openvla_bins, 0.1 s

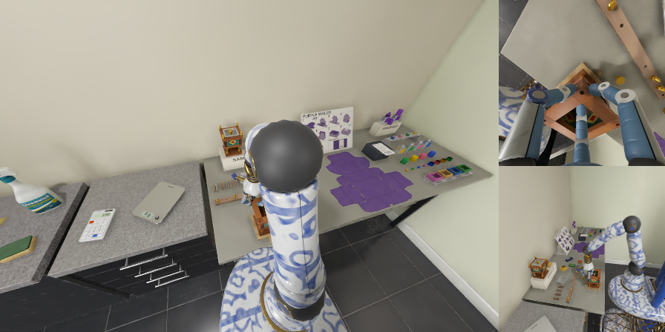R 19 153 719, 0 74 68, 83 -37 41, 23, tips 0 -18 146, 16 10 145, -19 10 146. Base. Camera 760, 0 -71 -70

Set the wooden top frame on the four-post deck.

128 129 129 128 128 128 15 128 128 128 128 128 128 128 128 128 128 128 128
